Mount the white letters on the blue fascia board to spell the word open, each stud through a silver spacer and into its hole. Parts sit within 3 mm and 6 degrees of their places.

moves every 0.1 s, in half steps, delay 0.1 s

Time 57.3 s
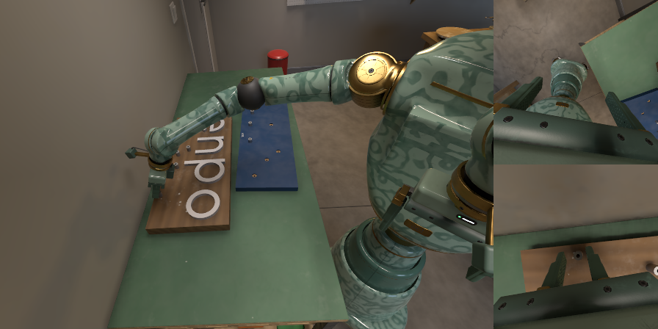C547 R416659376463593495487500599035e500592409 L564592289499600500425499566110e623534247

R500512500
R502506499
R502502499
hold
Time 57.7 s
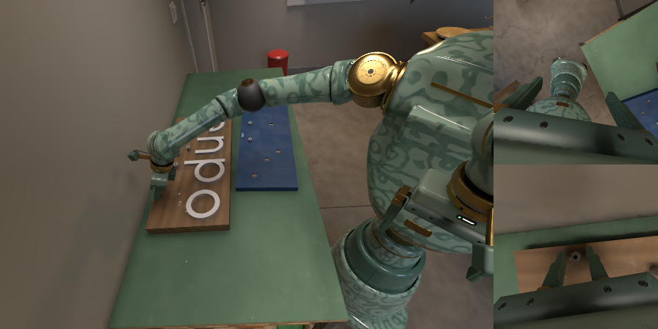C547 R417662376463593495487500599035e500593408 L564592289499600500425499566110e623534247

hold
R500498500500500500465
hold
hold
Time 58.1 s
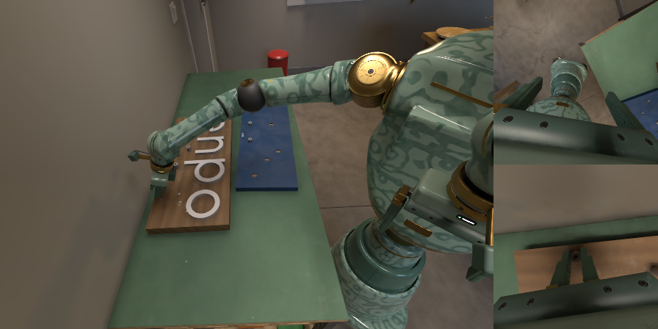C547 R416662376463593495487500599015e500593408 L564592289499600500425499566110e623534247

hold
R502498499
R502490499
R503476501
R505460503500498500500
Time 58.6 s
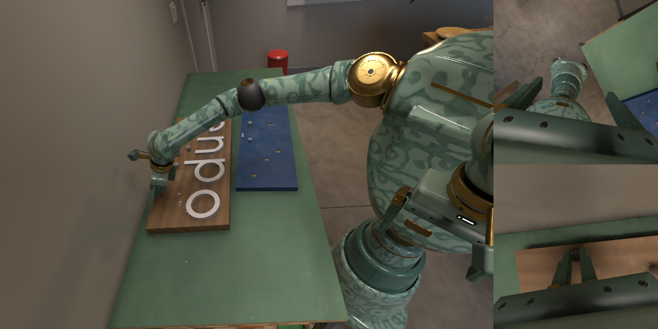C547 R417659376463593495487500599015e500592409 L564592289499600500425499566110e623534247

R515450506500496500500
R537456511500490500500
R564472517500484500500
R585488523500480500500
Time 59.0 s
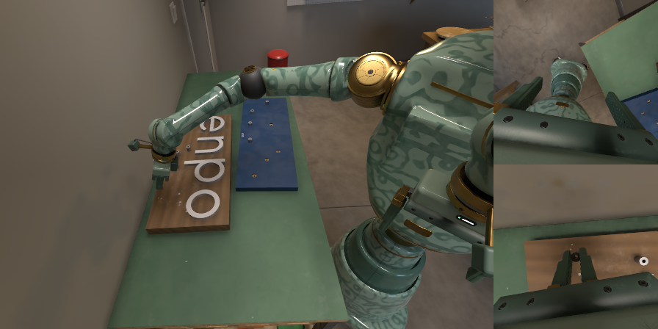C547 R424651378462592493480500598015e504584420 L564592289499600500425499566110e623534247

R599500526499476498500
R608506528499474498500
R612506526499474498500e545424555
R609504525501474497500e543434543
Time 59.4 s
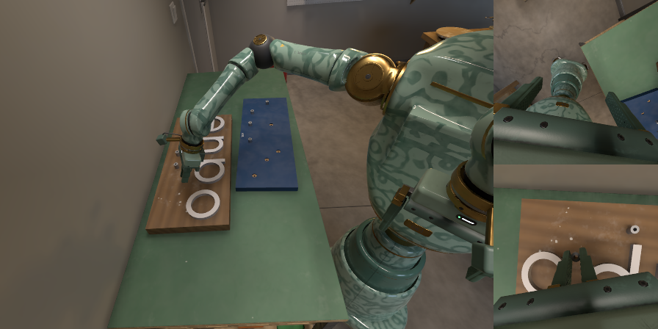C547 R446651383464592486463499593015e513568434 L564592289499600500425499566110e623534247

R605504526499474498500
R608506528499474498500
R608506528499474498500
R608506528500474500500
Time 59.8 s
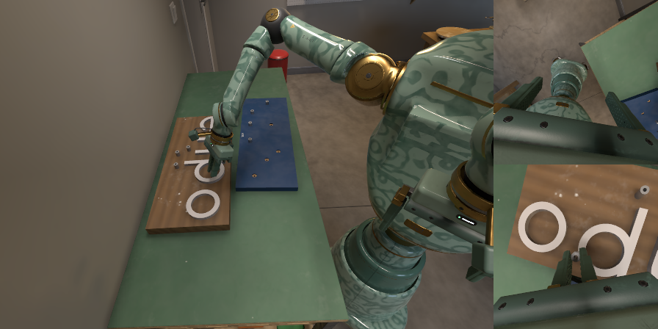C547 R469652388468593480446500584015e522554441 L564592289499600500425499566110e622534247

R608506528500474500500
R606506526500474500500e549468522
R599510524501474497500e545480521
R578518519501480497500e533498518
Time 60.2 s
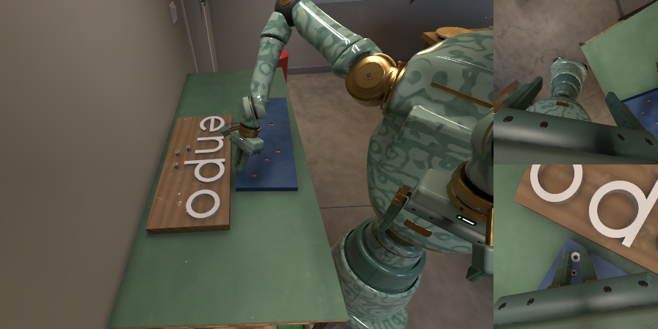C547 R491653394473593474431500572015e533547446 L564592289499600500425499566110e623535247

R555528514500486500500e521512518
R530528507
R511522503
R502512499
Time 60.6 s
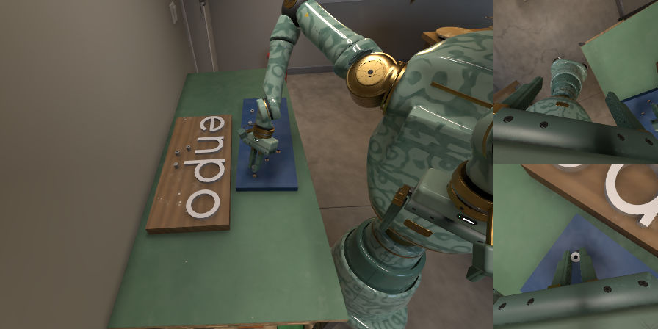C547 R499659396474593472427500568015e535551449 L564592289499600500425499566110e623534247

R500504500
hold
hold
R500510500494500494500
R500518500490500489500
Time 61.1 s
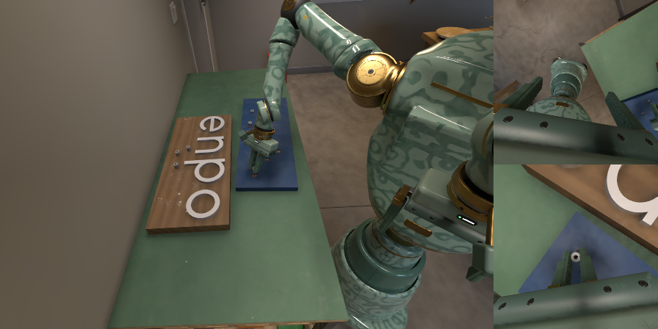C547 R499660396475593472427501568015e534551448 L564592289499600500425499566110e623534247

R498518501489500487500
R497516499491500490500
R500514500494500496500
R500512500
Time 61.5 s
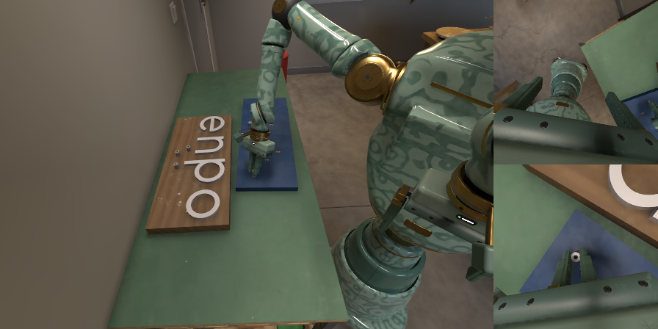C547 R498664396483592465427512568015e527550443 L564592289499600500425499566110e623534247

R499506503
R497502505
R499502503506500506500
R500504500514500512500
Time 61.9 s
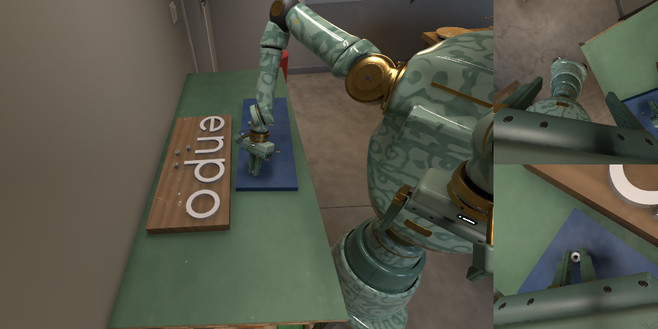C547 R498665396483592466427511567015e528552445 L564592289499600500425499566110e623534247

R501502497514500517500
R502502499508500510500
R501504497
hold
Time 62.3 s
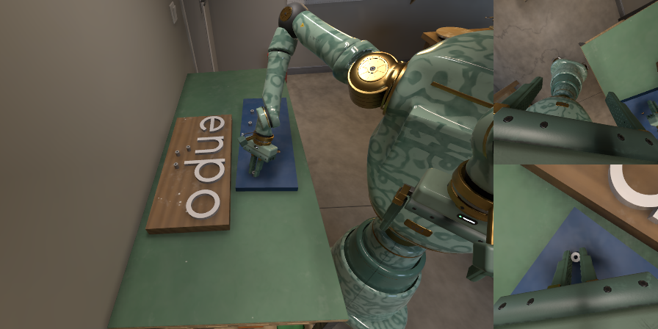C547 R498666396474593472427500568015e534558450 L564592290499600500425499566110e623534247

hold
R500502500500500500517
hold
hold
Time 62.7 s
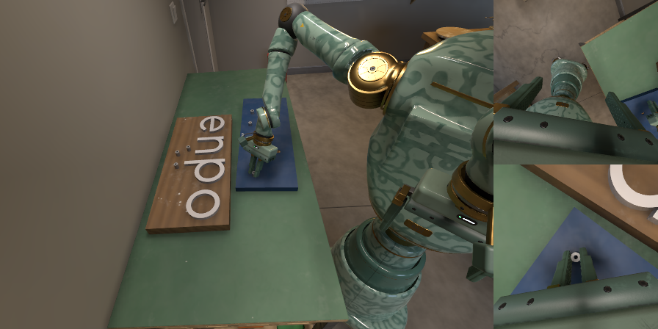C547 R498666396474593473427500568032e533558450 L564592289499600500425499566110e623534247

hold
hold
R502492499
R502482499
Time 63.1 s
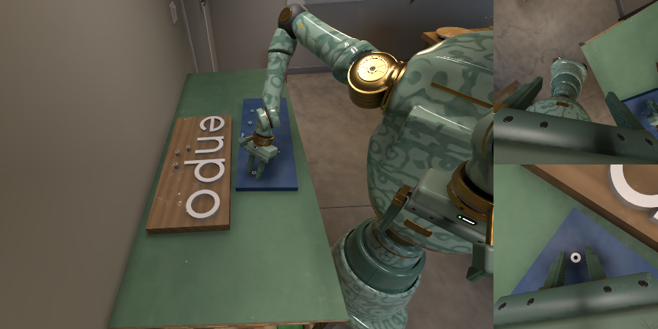C547 R498666396474593473427500568032e534558450 L564592289499600500425499566110e623534247

R498464501
R494446502500500500503
R475448506499502498500
R448460509499504498500
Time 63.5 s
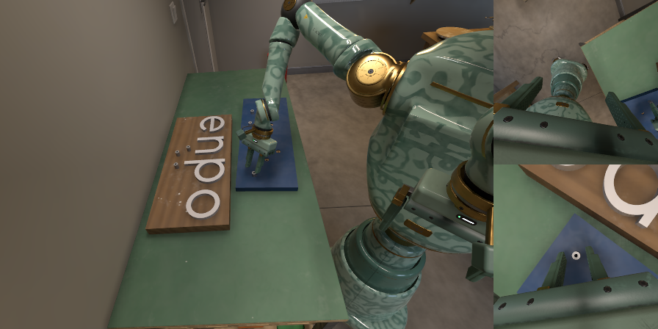C547 R496656397475593473427500568035e535548447 L564592289499600500425499566110e622534247

R426476512500506500500
R414488514500506500500e450474451
R406494514499506503500e462504473
R397494515499508503500
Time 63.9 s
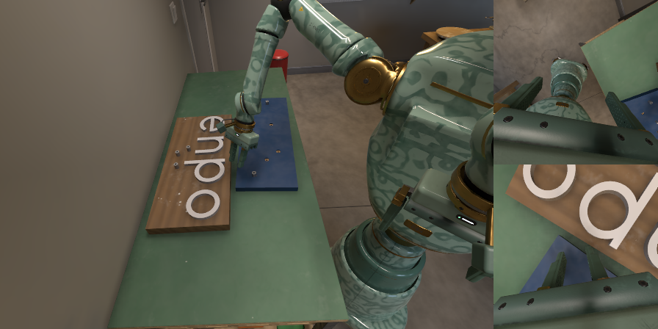C547 R478653399474593474430500571035e525543439 L564592289499600500425499566110e623534247

R394492516498508501500
R392490517498506501500
R394492516500506500500
R392494517500508500500
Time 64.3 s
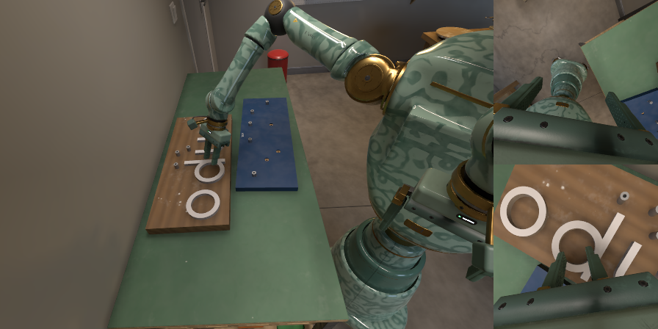C547 R454651403472593475434500575035e521555440 L564592290499600500425499566110e623534247

R392494518501508502500
R392494518501508502500
R403500517502508499500
R426514512502506499500
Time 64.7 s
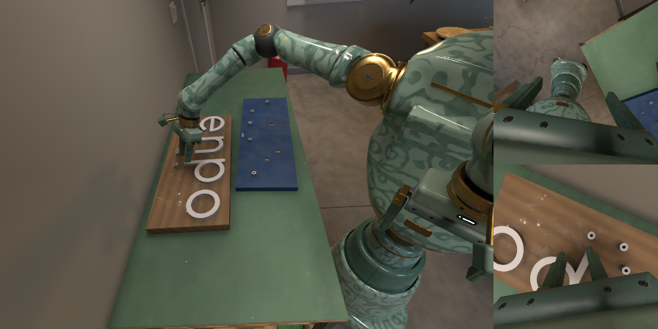C547 R432650406471593476438501578035e512570434 L564592289499600500425499566110e623534247

R452524507501504502500
R478524505
R495520504503502501500
hold
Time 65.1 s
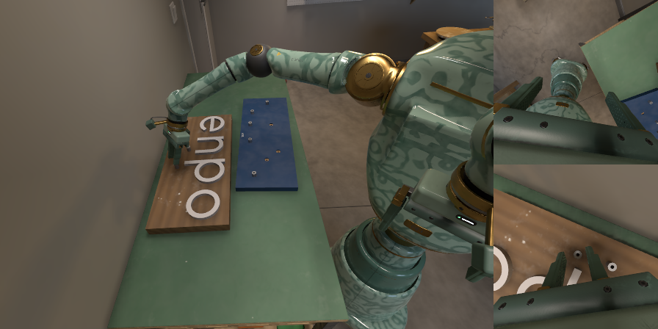C547 R425655408471593477439500579035e508578429 L564592289499600500425499566110e623534247

hold
hold
R500512500
R500522500
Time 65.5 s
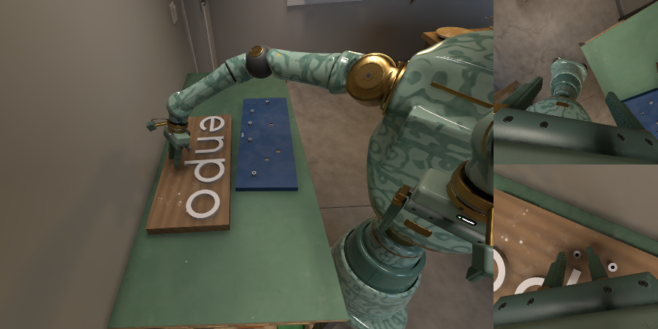C547 R425657408470593478439500580035e508578428 L564592289499600500425499566110e623534247

R502524499
R503518501
R503512501
R500506500
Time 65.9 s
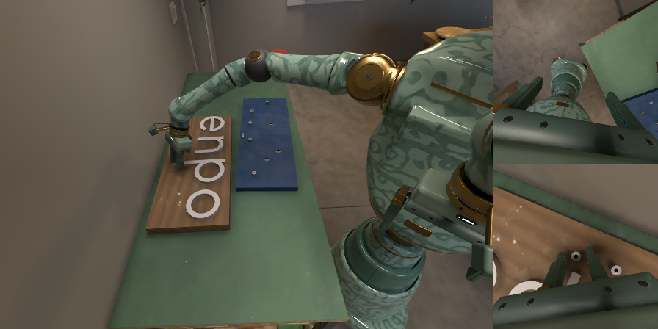C547 R426661408470593478439500580035e507580427 L564592289499600500425499566110e623534247

hold
hold
R500498500500500500465
hold
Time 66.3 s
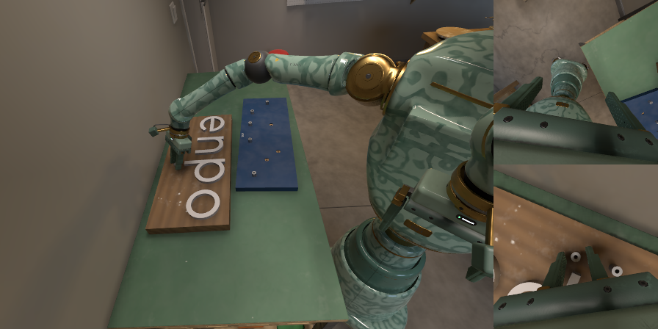C547 R425661408470593478439500580024e507581427 L564592289499600500425499566110e623534247

hold
hold
R502498499
R502488499
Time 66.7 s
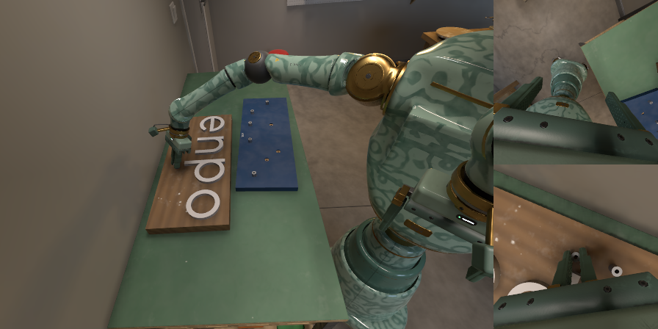C547 R425661408470593478439500580014e507581427 L564592289499600500425499566110e623534247

R503476501
R507460502
R516450503
R541458503500498500500
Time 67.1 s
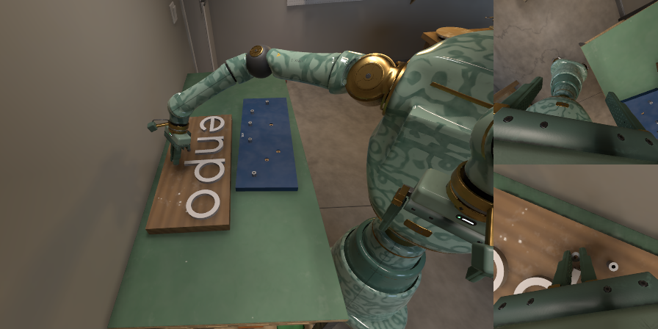C547 R427654408470593478440500580014e509575430 L564592289499600500425499566110e623534247

R568474507500496500500
R592490510500494500500
R607500511497492499500
R611504512497492499500
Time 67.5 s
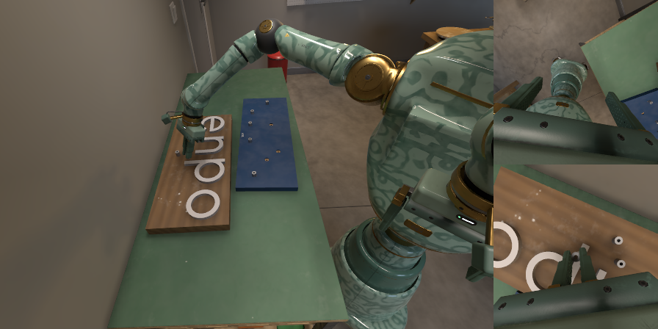C547 R445651409470593477436499577014e518559439 L564592289499600500425499566110e623534247

R611504512499494498500
R611506512501494497500
R615506511499494498500
R613506511500492500500
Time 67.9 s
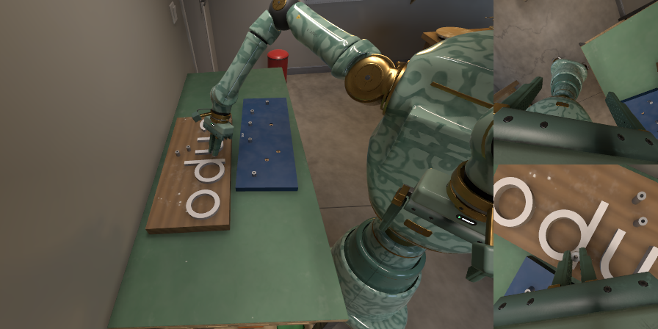C547 R469652412472593475433500574014e528547443 L564592289499600500425499566110e622534247

R611506512500492500500
R611506512499494498500
R611506510499494498500
R609506511502492499500
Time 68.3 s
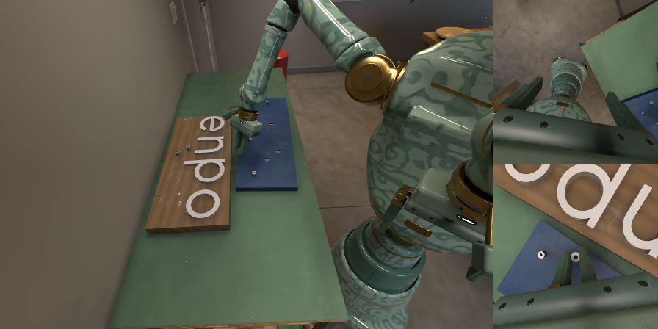C547 R492653414473593473430500571014e537538444 L564592289499600500425499566110e623534247

R602510511502494499500
R583518509499496498500
R556528505499496498500
R530528503
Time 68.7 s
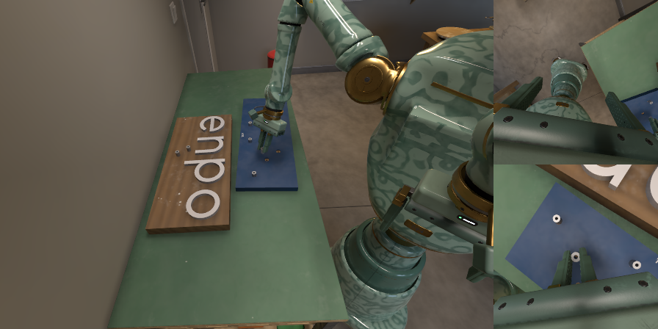C547 R510656416474593472427500568014e537536442 L564592289499600500425499566110e623534247

R511524503
hold
R500504500
R500500500
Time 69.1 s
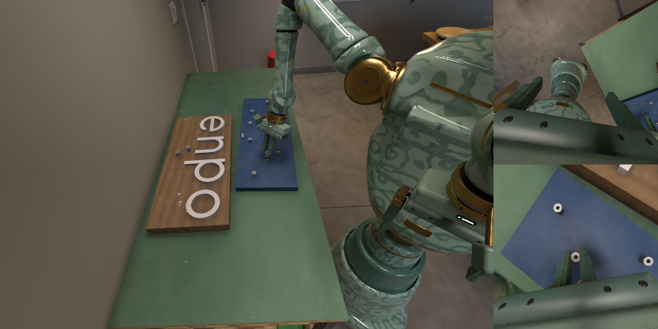C547 R512659416475593473427500568014e533538442 L564592289499600500425499566110e623534247

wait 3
R500498500
R499498498
hold
R500500500
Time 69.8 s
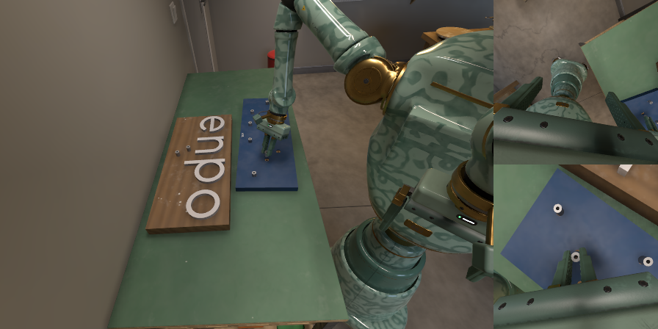C547 R511659416475593473427500568014e533538441 L564592289499600500425499566110e623534247

hold
hold
R499506498494500496500
R499510496491500492500
R498514501492500490500e588556568
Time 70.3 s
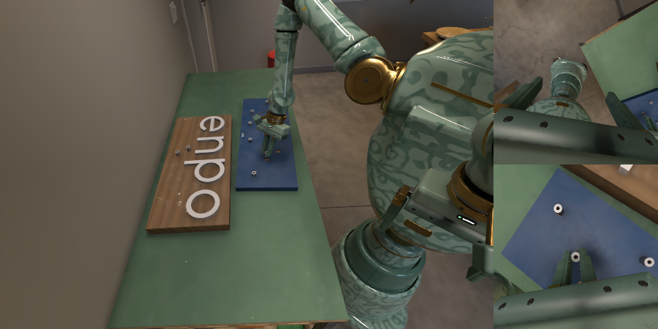C547 R511660415477593470427503568014e539541447 L564592289499600500425499566110e623534247

R499512503492500490500e590566561
R501512497491498492500e562558541
R501512496494498496500e522534516
R498510501e499514503
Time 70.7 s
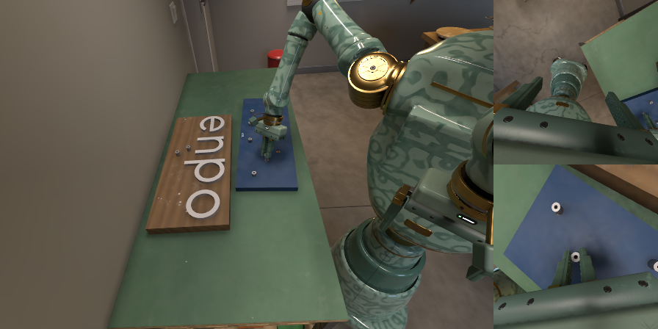C547 R511664415482592465427512567014e552553456 L564592290499600500425499566110e623534247

R497506503e498506501
R492500509505500503500
R491500511511502507500
R496502501509502510500
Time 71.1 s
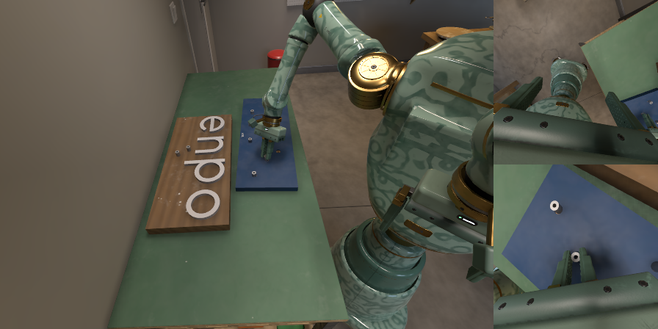C547 R511665416482593467427510567014e547550454 L564592289499600500425499566110e623534247

R498500494506500511500e385450426
R500502494505498509500e390468420
R505506496507500508500e412490432
R506510498
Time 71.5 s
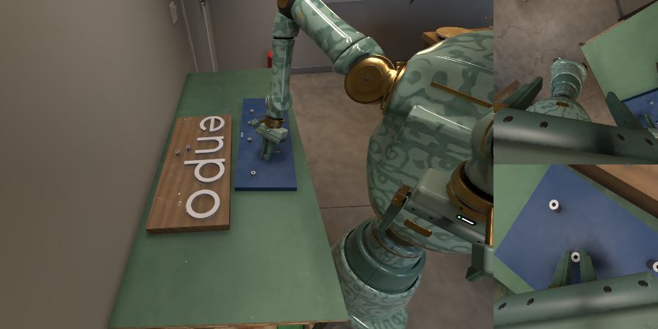C547 R510665416476593471426501567014e525542438 L564592289499600500425499566110e622534247

R504506499e484506489
hold
hold
hold
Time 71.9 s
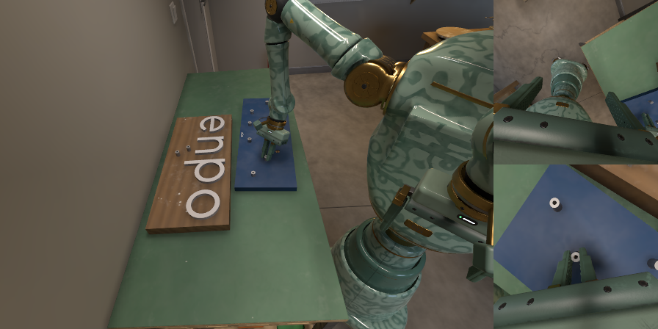C547 R511665415474593473426499568014e523543436 L564592289499600500425499566110e623534247

R502504499499500498518
hold
hold
hold
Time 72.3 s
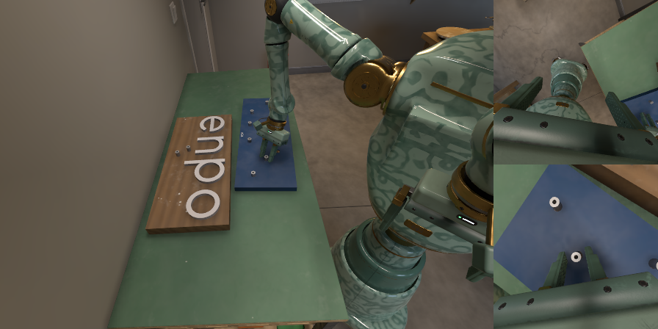C547 R511666415474593472426500568032e523543437 L564592289499600500425499566110e623534247

hold
R503490501
R501480502
R498462501
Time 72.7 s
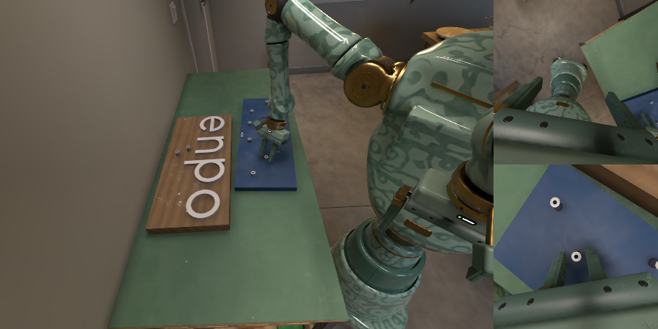C547 R511664416475593472427500568032e524541436 L564592289499600500425499566110e623534247

R492444501500502500503
R469448502500504500500
R441462505500506500500e528474503
R413478512500510500500e493490485
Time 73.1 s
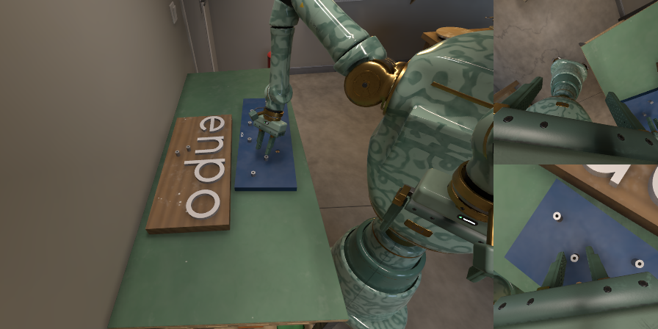C547 R504654416474593474428500570035e531532436 L564592289499600500425499566110e623534247

R395488513500512500500e450498455
R390494511498514501500e428504435
R390496511498514501500
R391496513498514501500
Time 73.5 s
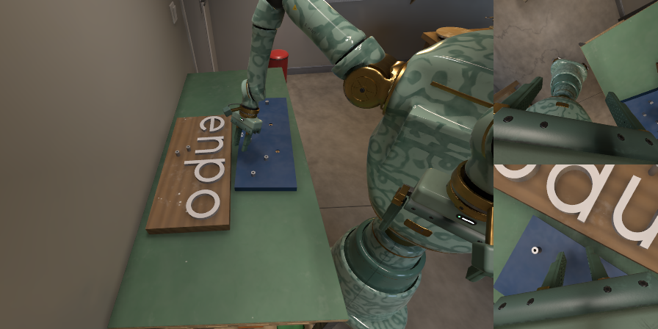C547 R481652419472593476435500576035e518533424 L564592289499600500425499566110e623534247

R389494513500514500500
R389494513500516500500
R388494512499516503500
R389494513499514503500
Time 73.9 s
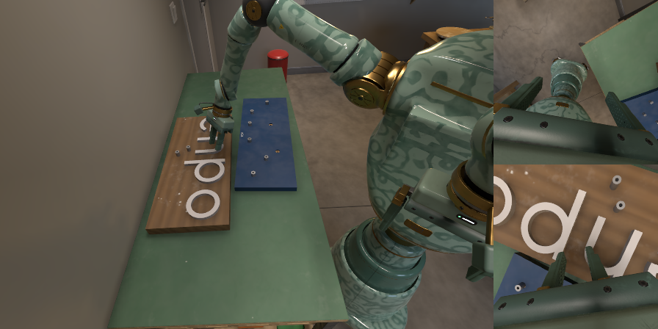C547 R457651421470593479443500582035e506540411 L564592289499600500425499566110e623534247

R387492516499514503500
R389494515499514503500
R391496515501514502500
R411506512501510502500
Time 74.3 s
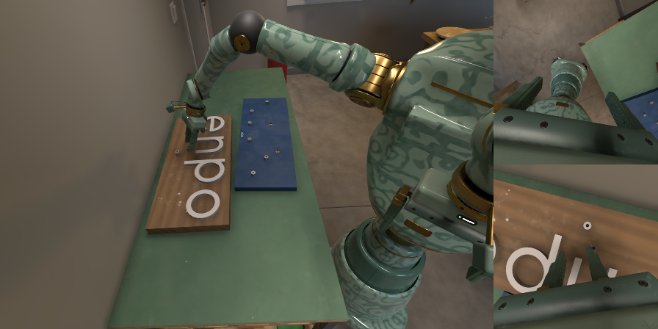C547 R433651423468593482451500587035e499554405 L564592289499600500425499566110e623534247

R434518509499508503500e487578511
R463522508499506503500e495554518
R485518507e502532512
R497510503e501514508
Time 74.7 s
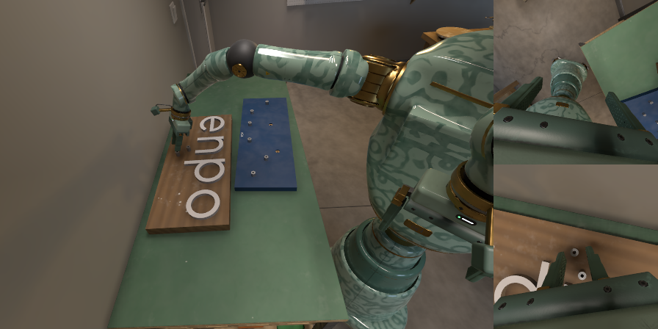C547 R423655425467593483454500589035e497566406 L564592290499600500425499566110e623534247

Re502502508
R500500500
hold
hold
R501502497
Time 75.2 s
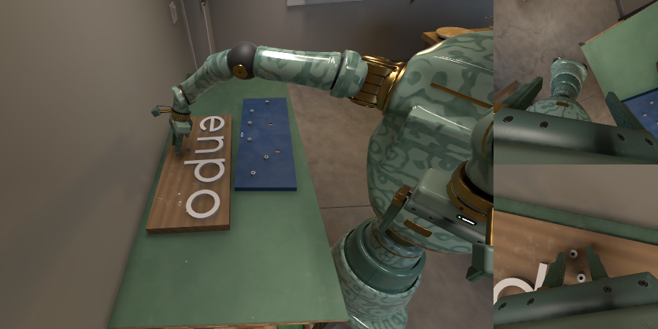C547 R423656425467593483454500589035e497567407 L564592289499600500425499566110e623534247

R501506491
R501512489
R499516492e502510508
R501516496e504510513
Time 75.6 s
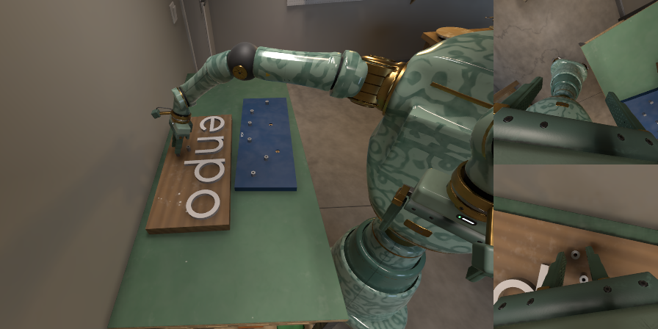C547 R423658423467593483454500589035e497568407 L564592289499600500425499566110e623535247

R500512500e502512508
R501508502e502510506
R502506499e502506508
Re502502508
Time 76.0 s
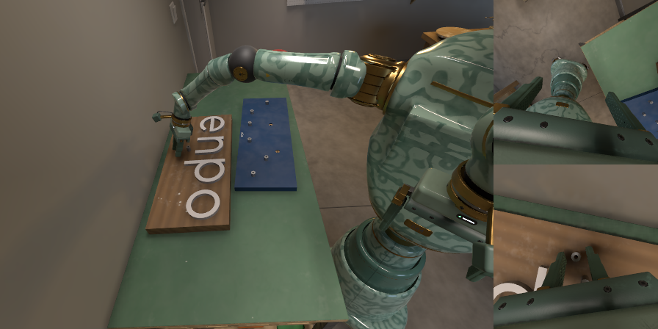C547 R423661423467593483454500589035e498570409 L564592289499600500425499566110e623534247

hold
hold
R501498502500500500465
hold
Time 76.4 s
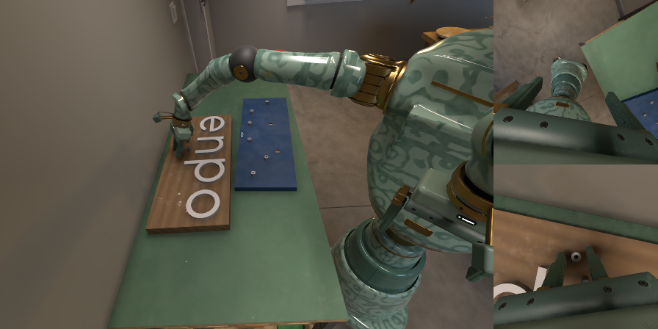C547 R423661423467593483454500589035e498570410 L564592289499600500425499566110e623534247

hold
hold
hold
R500492500
R501480497
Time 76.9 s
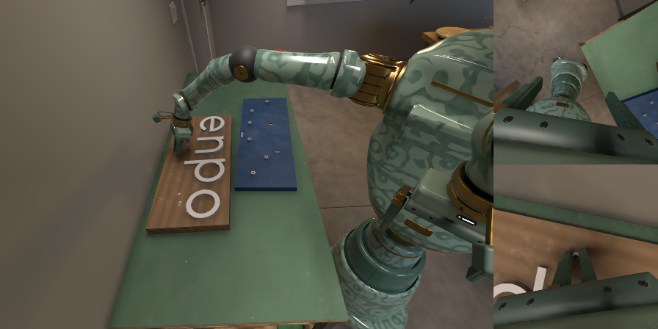C547 R423661423466593483454500589014e498570410 L564592289499600500425499566110e623534247

R508464498e508460512 Le500502500
R514452498e511444513
R538458500499496498500
R565470500499492498500
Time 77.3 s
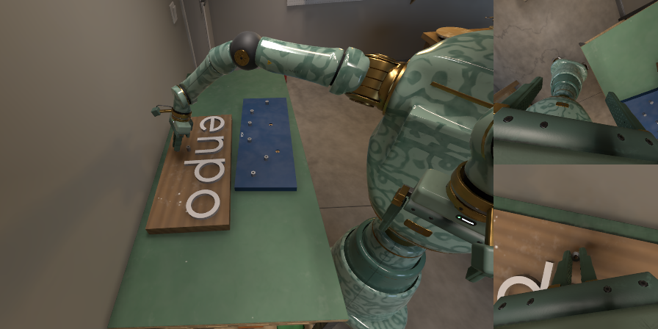C547 R427652423467593483453500588014e500558412 L564592289499600500425499566110e623534247

R591488502500490500500
R606498503502490499500
R614504501501488497500
R614504501499488498500
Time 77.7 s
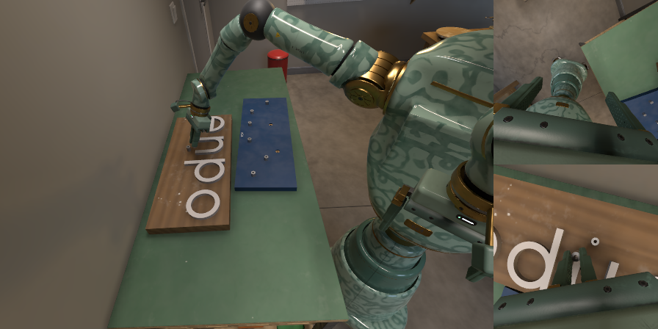C547 R448650424468593481447499585014e509544420 L564592289499600500425499566110e622534247

R614504502499488498500
R615504504500488500500
R613504503500488500500
R611502504501488497500
